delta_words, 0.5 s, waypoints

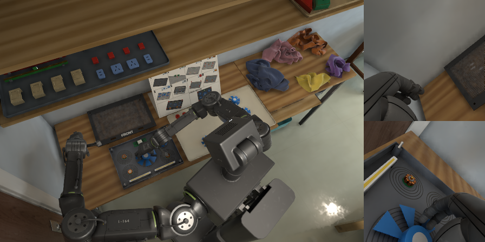R -142 1333 495, -4 100 2, -96 -4 -27, 55, tips 13 4 105, 20 71 106, 5 71 105, -9 35 48, -18 33 44. L -387 1078 445, 0 100 0, 50 0 -87, 81, tips 13 10 103, 18 -89 104, 3 -90 105, -11 -90 102, -24 -88 86. Base. Camera 1362, 4 88 47, 100 -4 0

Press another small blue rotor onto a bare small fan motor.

R right 7 up 29 away 3 tipaway 0 open 1t499501500i500502500m500502500r500499505l500500502 L right 0 tipaway 0 B500500500
